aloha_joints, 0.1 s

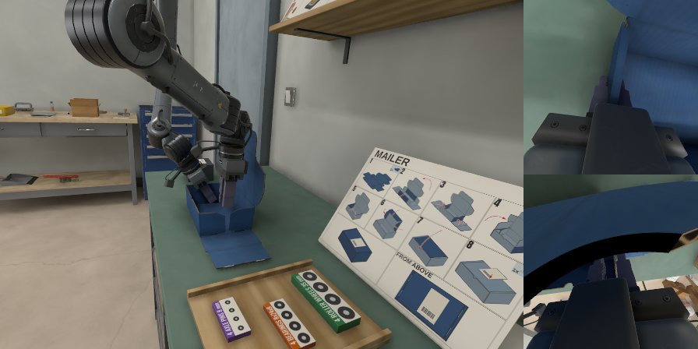R joints -19 18 -42 96 -9 -73 49, 165 -89 103, -7 0 -100, 8 -100 0, 22. L joints -1 23 -97 70 48 -41 66, 162 135 24, 52 4 -85, 8 -100 0, 14. Torso joints 758. Base. Camera 5 -790 395, 33 90 -29, 94 -33 6
[-0.011, 0.406, -1.686, 1.217, 0.845, -0.720, 1.151, 0.15, -0.329, 0.313, -0.735, 1.676, -0.156, -1.277, 0.859, 0.23, 0.758, 0.000, 0.000, 0.000]

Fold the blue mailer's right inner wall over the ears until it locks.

[-0.020, 0.385, -1.713, 1.170, 0.930, -0.684, 1.133, 0.04, -0.473, 0.317, -0.469, 1.767, -0.358, -1.172, 0.820, 0.00, 0.756, 0.000, 0.000, 0.000]
